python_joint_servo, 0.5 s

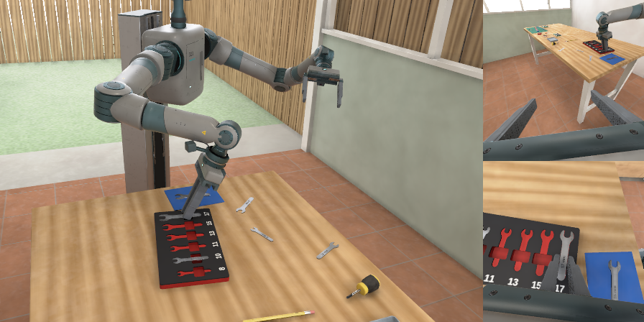R joints 75 84 -83 92 79 -105 -22, 388 -703 26, -38 -21 -90, -50 86 1, 19. L joints 59 28 -39 98 -90 73 -20, 663 11 188, 13 -83 -53, -97 -22 10, 128. Torso joints 615. Camera 820 -1690 692, -25 87 -42, 96 29 4
right.servo_j([1.301, 1.463, -1.454, 1.607, 1.372, -1.834, -0.391])
right.gripper.move(0.019)
left.servo_j([1.022, 0.494, -0.684, 1.716, -1.564, 1.277, -0.358])
left.gripper.move(0.128)
torso.move(0.615)

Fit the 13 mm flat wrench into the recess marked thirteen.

right.servo_j([1.354, 1.422, -1.407, 1.700, 1.343, -1.923, -0.466])
right.gripper.move(0.024)
left.servo_j([1.022, 0.494, -0.684, 1.716, -1.563, 1.277, -0.359])
